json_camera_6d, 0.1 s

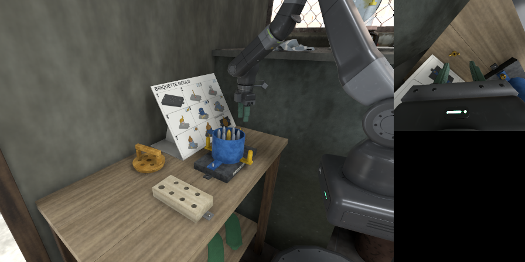R 217 -66 955, 0 92 40, 24 38 -89, 49. Camera 418, 0 -91 -41
{"arm": {"position": [0.217, -0.066, 0.955], "rotation": [0.971, -0.098, 0.219, 0.240, 0.384, -0.892], "gripper": 0.049}}

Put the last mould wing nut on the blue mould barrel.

{"arm": {"position": [0.221, -0.053, 0.978], "rotation": [0.956, -0.122, 0.267, 0.294, 0.387, -0.874], "gripper": 0.049}}
